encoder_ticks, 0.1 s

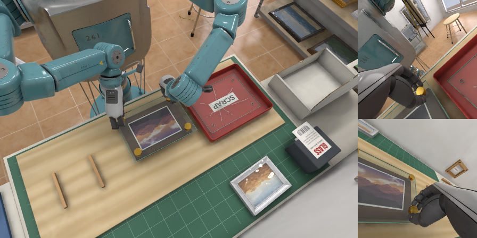R joints 108 14 -112 127 64 -99 145, 395 -80 66, 0 -1 -100, 86 -52 1, 19, tips 16 29 125, 24 64 126, 6 63 125. L joints 102 21 -109 87 128 -91 -120, 398 110 66, 0 0 -100, 100 -1 0, 20, tips 13 -29 125, 24 -64 125, 6 -64 126. Torso joints 288. Base. Camera 770 -123 768, -36 28 -89, 51 86 6
3273,2209,768,3494,2773,919,3703,19,16,29,125,24,64,126,6,63,125,3212,2286,813,3037,3501,1009,679,20,13,-29,125,24,-64,125,6,-64,126,288,0,0,2048

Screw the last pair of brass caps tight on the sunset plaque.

3313,2285,715,3573,2641,1060,3501,23,16,28,125,24,66,126,6,66,125,3217,2368,809,3089,3542,1140,864,23,14,-27,125,24,-66,125,6,-66,126,288,0,0,2048
